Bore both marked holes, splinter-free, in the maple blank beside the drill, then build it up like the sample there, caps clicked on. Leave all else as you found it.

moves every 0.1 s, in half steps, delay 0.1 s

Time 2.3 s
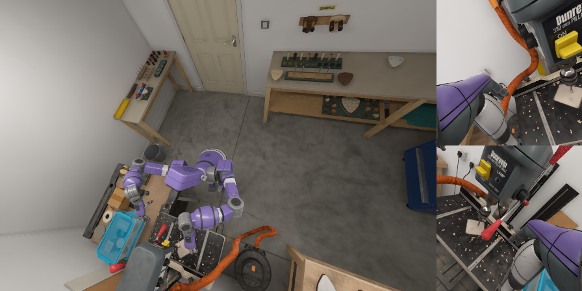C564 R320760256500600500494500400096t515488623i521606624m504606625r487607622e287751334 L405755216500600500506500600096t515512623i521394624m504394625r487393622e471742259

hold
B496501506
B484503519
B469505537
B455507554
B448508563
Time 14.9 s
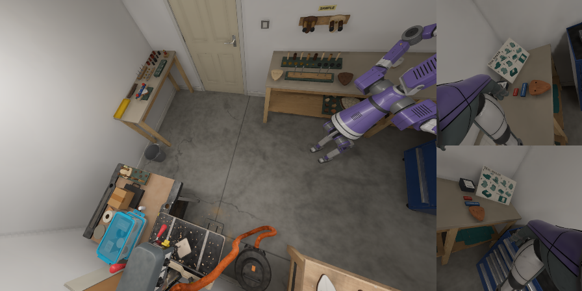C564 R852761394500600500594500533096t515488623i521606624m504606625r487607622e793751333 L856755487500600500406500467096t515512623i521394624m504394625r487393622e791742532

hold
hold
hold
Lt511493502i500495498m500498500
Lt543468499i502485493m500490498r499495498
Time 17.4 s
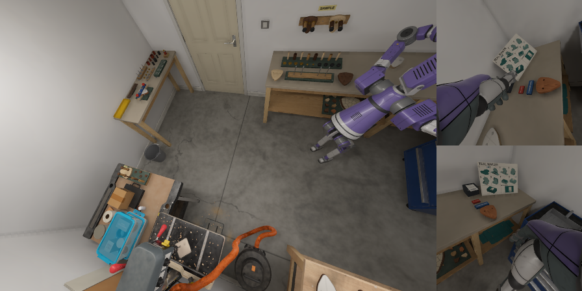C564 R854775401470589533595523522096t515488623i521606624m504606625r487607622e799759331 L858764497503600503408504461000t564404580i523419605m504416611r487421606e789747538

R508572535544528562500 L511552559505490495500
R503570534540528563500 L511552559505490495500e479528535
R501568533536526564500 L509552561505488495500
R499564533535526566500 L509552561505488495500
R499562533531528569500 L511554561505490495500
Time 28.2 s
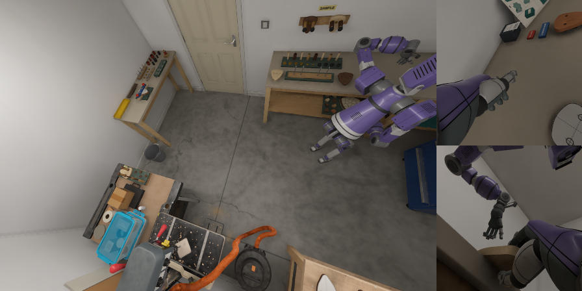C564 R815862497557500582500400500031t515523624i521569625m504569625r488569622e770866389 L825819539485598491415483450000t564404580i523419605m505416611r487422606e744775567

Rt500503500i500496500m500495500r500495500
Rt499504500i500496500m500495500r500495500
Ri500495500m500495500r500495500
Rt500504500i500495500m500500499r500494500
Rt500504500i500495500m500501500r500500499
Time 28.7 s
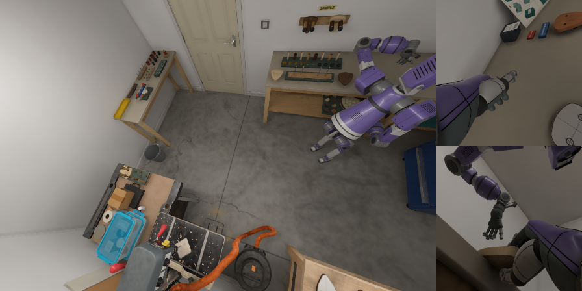C564 R815862497557500582500400500020t515528624i521563625m504563626r488562622e770866389 L825819539485598491415483450000t564404580i523419605m505416611r487422606e744775567

Rt500504500i500501500r500502500
Rt500504500
Rt500504500
Rt500504500
Rt500505499i500495499m500497499r500498499
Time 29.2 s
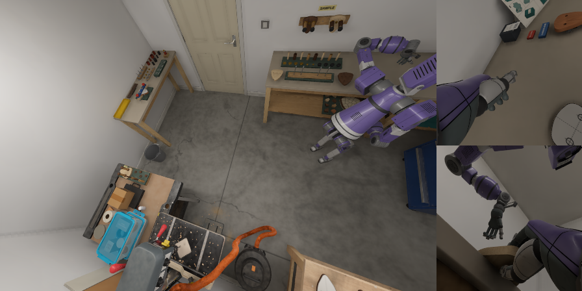C564 R815862497557500582500400500017t515532624i521564626m504565626r487564622e770866389 L825819539485598491415483450000t564404580i523419605m505416611r487422606e744775567

Rt502517494i500487496m500493497r500496498
Rt504529487i499481493m500489496r500494498
Rt504532485i499479492m500489496
Rt504532485
hold
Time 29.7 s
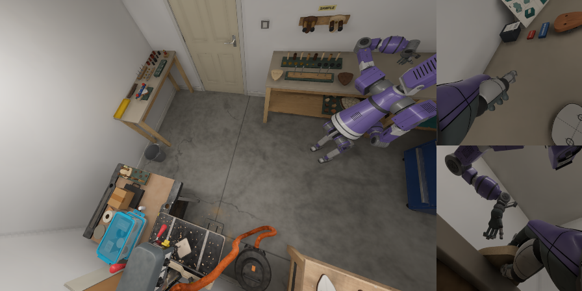C564 R815862497557500582499400500013t515534624i522562625m504563625r487563622e770866389 L825819539485598491415483450000t564404580i523419605m505416611r487422606e744775567

R500500500r501495498
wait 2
R500476502 L508484510503502493500
R503452503e496498493 L517466521507506486500
R506440511502504500500e497500503 L525450531510510479500
R513442524502506500500 L528444535511512477500
R525442540502508500500 L528442537511512475500
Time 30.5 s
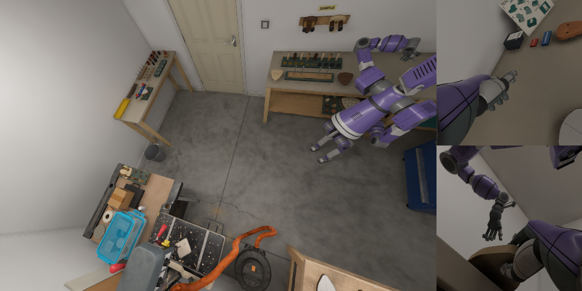C564 R816854498558500581500400500012t516535624i522563626m504562625r488562621e770866388 L828813543494600496412492453000t564404580i523419605m505416611r487422606e743775567

R536440552503510497500 L531440538513512475500
R541438559503512497500 L531442538513512475500
R542436562503514497500e510498582 L528444537511512475500
R543432564503514497500e528494582 L526448533509510477500
R540436563502512498500t502532484i498478491r500497499e541490575 L520460526508508482500
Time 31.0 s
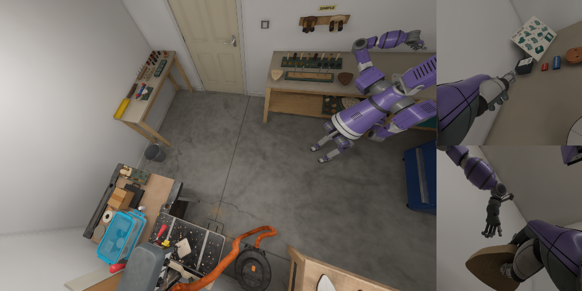C564 R825838512566497575498400498012t516535624i522563626m504562625r488562621e770867406 L837797553516599506409517463000t564404580i523419605m505416611r487422606e739776567

R537440557502512498500e541488569 L514476515506506489500
R531452547502510500500e535488558
R517470529502506500500e524492534
Re509496512
hold
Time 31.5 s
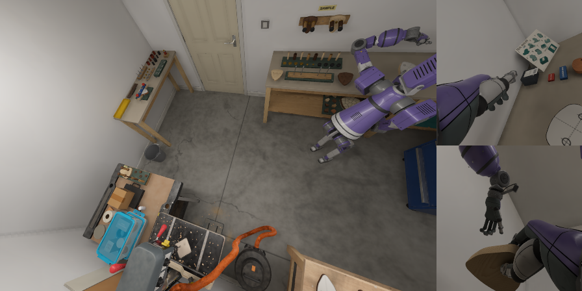C564 R834825525572495569497400497012t516535624i521563626m503562625r487562621e779864421 L840792557525597508409526468000t564404580i523419605m505416611r487422606e738776567

hold
hold
Rt501531485m501490495
Lt503503501i500499502m500501500
Lt510520514i498494511m499509497r500504499
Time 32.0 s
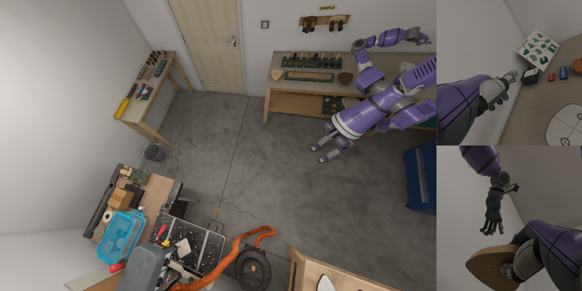C564 R834825525572495569497400497012t516535624i521563626m504562625r487562621e779864421 L840792557524597508409526468000t564404580i523419605m505416611r487422606e738776567

Lt506553533i495485518m500526488r501518494
Lt479580542i494482516m501535473r502532479
Lt445587529i494486507m501529471r503531467
Lm501514480r502519471
Lt465531499i498496499m501504491
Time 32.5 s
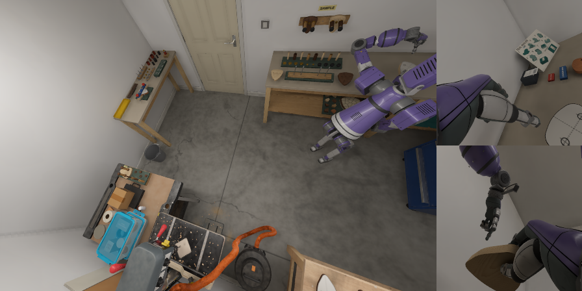C564 R834825524572495569497400497012t516535624i521563626m504562625r487562621e779864421 L840792557524597508409526468060t529501626i516398625m506454580r489458575e738776567

Lt487511497m500502494r501501494
Lt495504499m500502496r501501495
hold
Lr500501498 B499500500
B496500500
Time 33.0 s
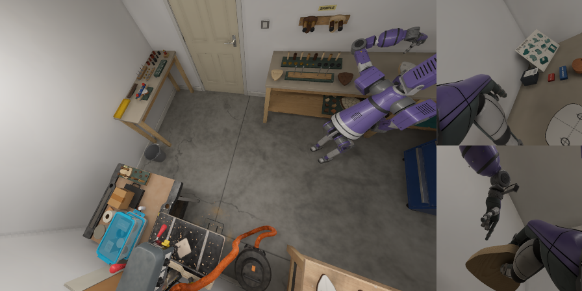C564 R834825524572495569497400497012t516535624i521563626m504562625r487562621e779864421 L840792557524597508409526468072t516512623i515394624m506456575r490460566e738776567

B491500500
B485501500
R498498498 B481501500
B476502500
B471502500
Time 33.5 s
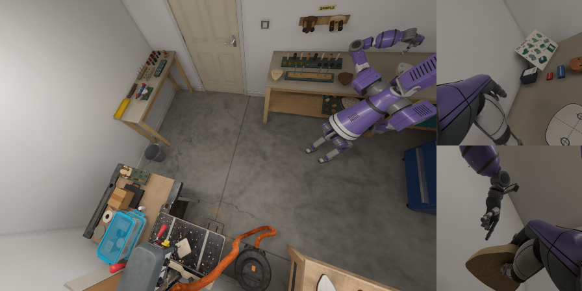C564 R828825523572495569497400497012t516535624i521563626m504562625r487562621e774864420 L834792555524597508409526468072t515512623i515394624m506456575r490460566e733776566

B467502500
Rt500531485r501497500 B463502500
B458502500
B455502501
B450503501
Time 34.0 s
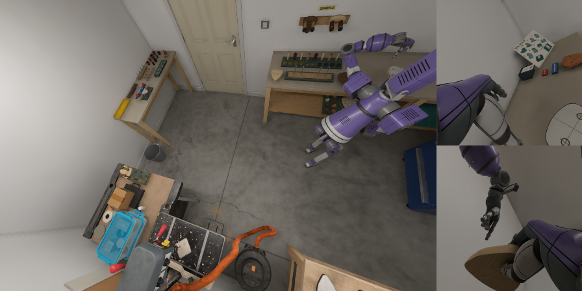C564 R807825517572495569497400497012t515535624i521562626m504562625r488563622e752864413 L813792549524597508409526468072t515512623i515394624m506456575r490460566e711776559

Rr500495498 B447503500
B442503500
B440503500
B437504500
B434504500
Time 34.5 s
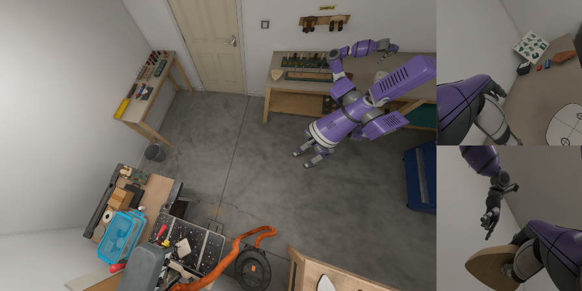C564 R781825509572495569497400497012t515535624i521562626m504562625r488562622e730864407 L787792541524597508409526468072t515512623i515394624m506456575r490460566e688776553

B431504501
B429504501
B428504500
B427504500
B425504500
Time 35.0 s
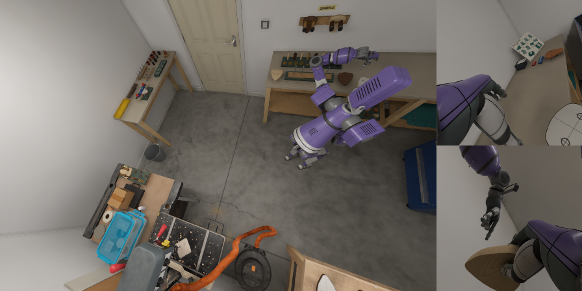C564 R745825499572495569497400497012t515535624i521562626m504562625r488562622e695864397 L751792531524597508409526468072t515512623i515394624m506456575r490460566e653776543

B424504500
B423504500
B421504501
B422504501
B422504501
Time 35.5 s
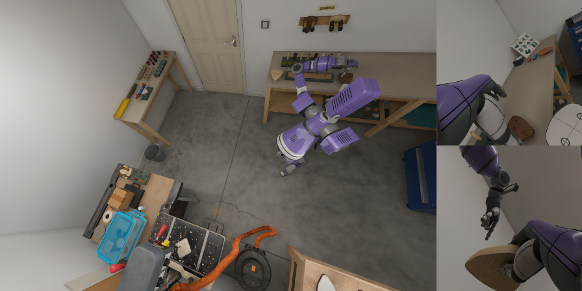C564 R706825487572495569497400497012t515535624i521562626m504562625r488562622e656864385 L712792520524597509409526467072t515512623i515394624m506456575r490460566e614776531

B422505500
B424505500
B426504500
B427504500
B428504500
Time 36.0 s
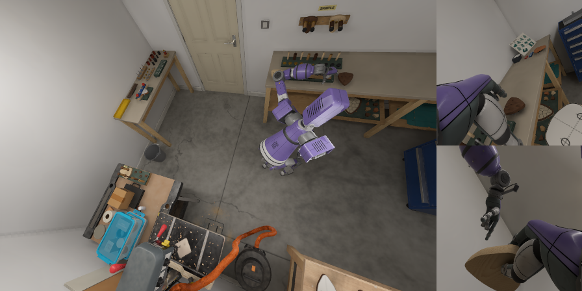C564 R664825475572495569497400497012t515535624i521562626m504562625r488562622e610864371 L670792507524597509409526467072t515512623i515394624m506456575r490460566e568776517

B429504501
B432504501
B435503500
B437503500
B440503500
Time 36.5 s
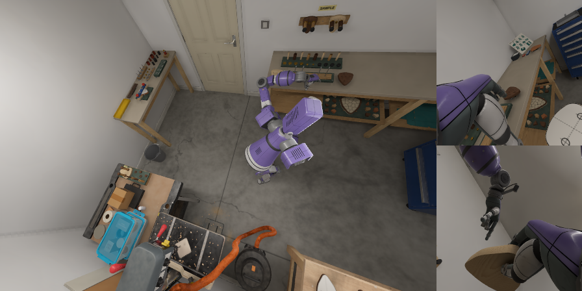C564 R633825466572495569497400497012t515535624i521562626m504562625r488562622e582864363 L639792498524597509409526467072t515512623i515394624m506456575r490460566e540776509

B443503500
B447503500
B451503501
B455503501
B460502500
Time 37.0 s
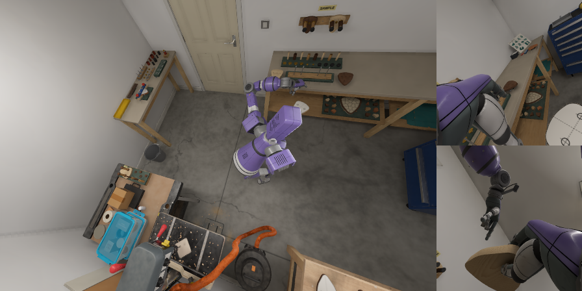C564 R606825458572495570497400497012t515535624i521562626m504562625r488562622e554864355 L612792490524597509409526467072t515512623i515394624m506456575r490460566e512776501

B464502500
L502500500 B468502500
B473502500
B477501500
B483501500
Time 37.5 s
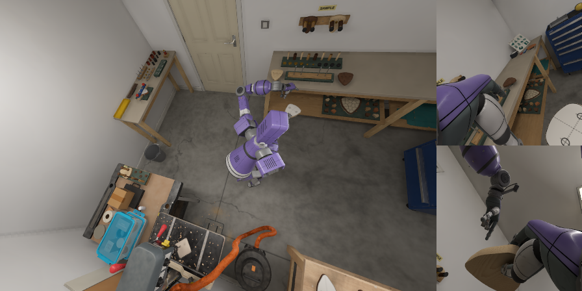C564 R589825453572495569497400497012t515535624i521562626m504562625r488562622e537864350 L595791485525597509409526467072t515512623i515394624m506456575r490460566e494776495

B487501500
B492500500
hold
B498500498
B497500493
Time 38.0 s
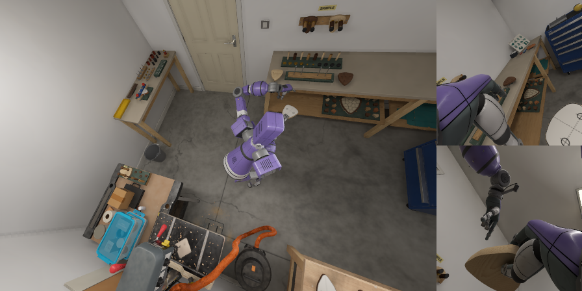C564 R585825451572495569497400497012t515535624i521562626m504562625r488562622e531864348 L590791484525597509409526467072t515512623i515394624m506456575r490460566e488776494

B495500487
B493500482
B490501478
B488501473
B485500467
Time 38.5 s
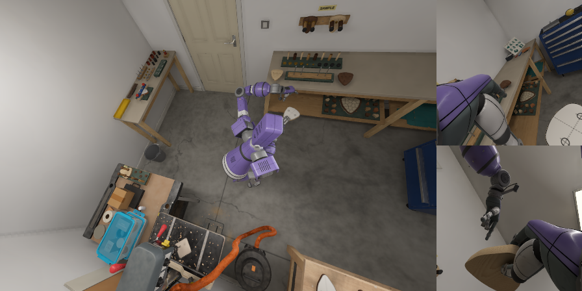C564 R587825445576495565497400497012t515535624i521562626m504562625r488562622e527864345 L594792477525597507407526473072t515512623i515394624m506456575r490460566e492776493

B483500462
B481501457
B480501453
B479501449
B476501444
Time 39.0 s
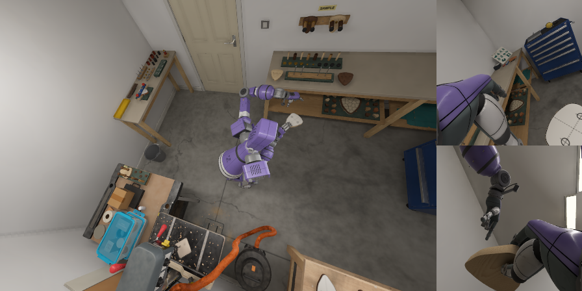C564 R588825428585495553496400498012t515535624i521562626m504562625r488562622e515864338 L601792458526597503404526487072t515512623i515394624m506456575r490460566e501776490

B475501441
B473502437
B472502433
B469502428
B468502426
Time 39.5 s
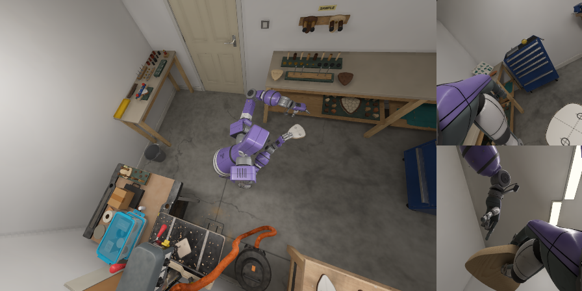C564 R587825402595495532496400499012t515535624i521562626m504562625r488562622e496864331 L606792429526597497404526509072t515512623i515394624m506456575r490460566e516776482

B467502424
B466503421
B465503418
B465503416
B464503415
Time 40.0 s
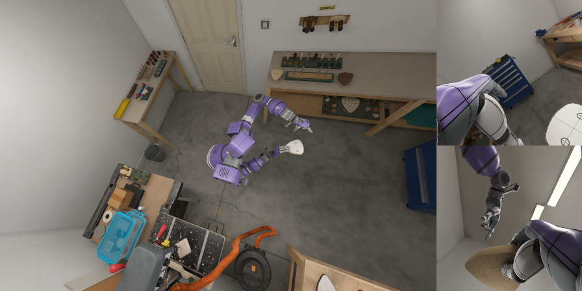C564 R575825370600495504495400500012t515535624i521562626m504562625r488562622e469864329 L601792391524597490410526536072t515512623i515394624m506456575r490460566e530776468

B464503415
B462503412
B462503411
B462503411
B463503412
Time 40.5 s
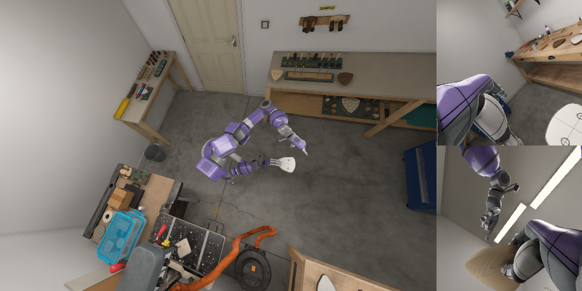C564 R553825341596495473495400501012t515535624i521562626m504562625r488562622e440864335 L584791353520597483426526562072t515512623i515394624m506456575r490460566e542776448

B461503409
B461503409
B461503410
Rt502531485i499477490m501490496r500496499 B463503413
B464503414
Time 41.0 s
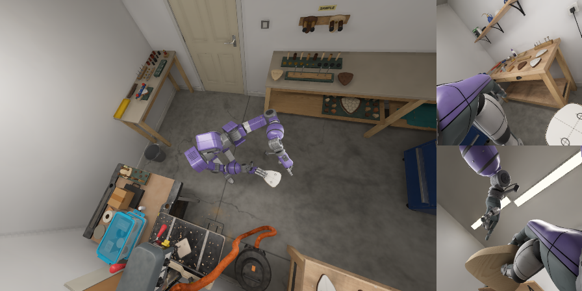C564 R519825319580495440496400503012t515534624i521562626m504562625r488562622e409864355 L552791318512597477453526585072t515512623i515394624m506456575r490460566e546776421

B465503416
B465503418
B466502420
B467502423
B467502424
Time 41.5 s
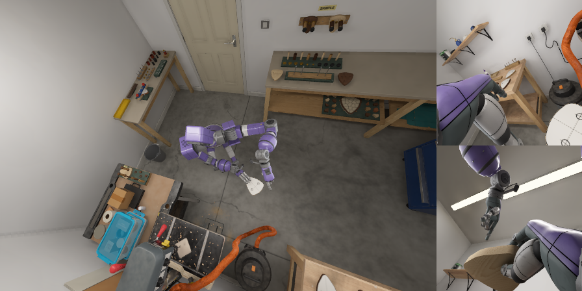C564 R489825310561495421497400504012t515534624i522562625m505562625r487563622e394864373 L521791301506597475478526594072t515512623i515394624m506456575r490460566e543776403

B469502428
B470502430
B472502434
B474502438
B475501441
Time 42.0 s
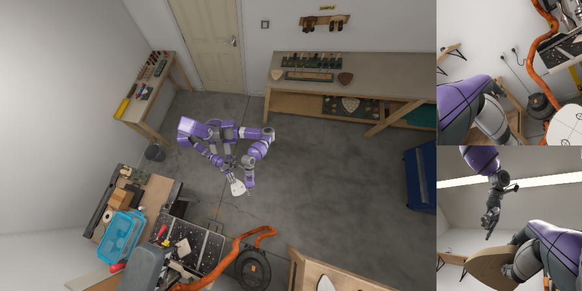C564 R460825310539495408498400504012t515534624i522562625m505562625r487563622e384864396 L488791293499597474502526597072t515512623i515394624m506456575r490460566e536776386

B477501446
B478501450
B480501454
B483501459
Rt503532485r501494498 B485500463
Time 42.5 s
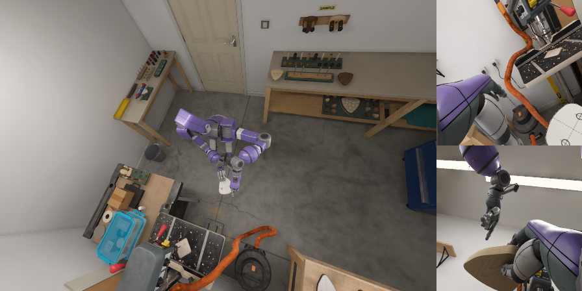C564 R438825315519495402499400505012t515534624i522562625m505562625r487563622e380864417 L462791293494597475522526594072t515512623i515394624m506456575r490460566e526776373

B487500469
B488500474
B490500478
B493500483
B495500488
